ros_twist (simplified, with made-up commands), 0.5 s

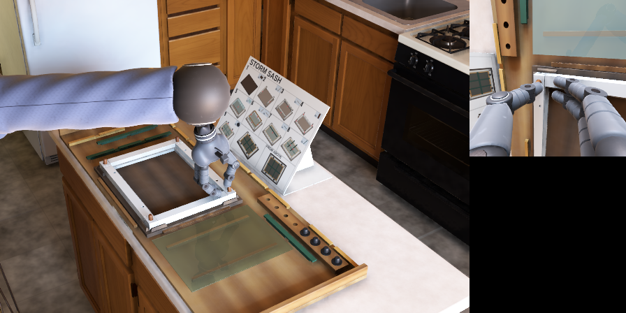R 767 -264 78, 24 -2 -97, -97 6 -24, 17, tips 0 -21 177, 15 19 179, -15 19 178. Base. Camera -60 -1521 1150, 48 69 -54, 82 -57 1

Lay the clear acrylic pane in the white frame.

twist: {linear: {x: 0.000, y: 0.000, z: 0.072}, angular: {x: 0.00, y: 0.00, z: 0.00}}
gripper: {position: 0.018}
thumb: {thumb_x: 0.000, thumb_y: 0.008, thumb_z: -0.005}
index: {index_x: 0.000, index_y: 0.000, index_z: 0.000}
middle: {middle_x: 0.000, middle_y: 0.000, middle_z: 0.000}
cmd_vel: {linear: {x: 0.000, y: 0.000}, angular: {z: 0.000}}
